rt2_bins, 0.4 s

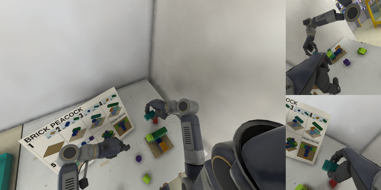R 418 -150 133, 1 33 -94, 94 33 13, 26, tips 15 26 124, 24 66 126, 7 67 125, -10 42 56, -22 42 51. L 279 40 77, 3 -34 -94, -9 94 -34, 29, tips 16 -16 107, 16 -77 107, 6 -44 74, -10 -40 66, -21 -39 59. Base. Head -15 50. Camera 106 -21 711, 61 -17 -77, -27 -96 0

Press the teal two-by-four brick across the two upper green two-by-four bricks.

0 71 114 131 126 147 105 226 128 128 128 128 128 128 128 128 128 128 128 128 128 128 128 128 128 128 128 128 128 177 128 128 128 128 128 128 128 128 128 128 128 128 128 128 128 128 128 128 128 128
